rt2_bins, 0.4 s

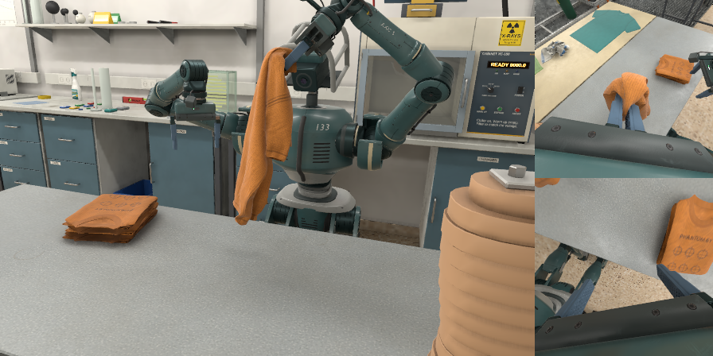R 343 -264 1045, 0 0 -100, 59 -81 0, 110. L 469 42 1279, 54 -52 -67, -82 -51 -26, 7. Base. Camera 1359 322 1302, -90 -32 -29, -34 94 2

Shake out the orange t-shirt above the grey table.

0 128 128 128 128 128 128 0 127 130 136 123 123 128 238 128 128 128
